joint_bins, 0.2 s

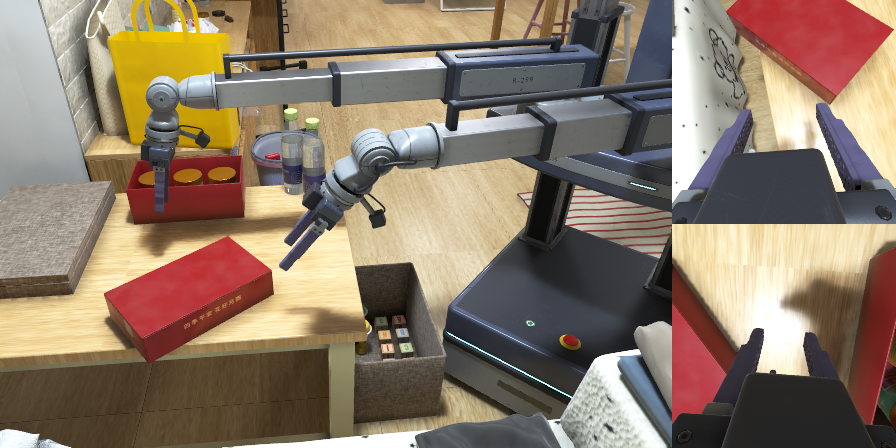R joints 41 214 214 5 -80 4, 716 -732 132, 19 -6 -98, -71 -69 -9, 41. L joints -36 138 163 10 -54 -20, 710 -352 176, 39 -45 -80, -79 -61 -4, 66. Torso joints 333. Camera 1267 220 770, -64 -53 -56, -64 77 0

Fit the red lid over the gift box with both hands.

121 131 131 134 137 136 138 125 129 129 127 129 132 210 128
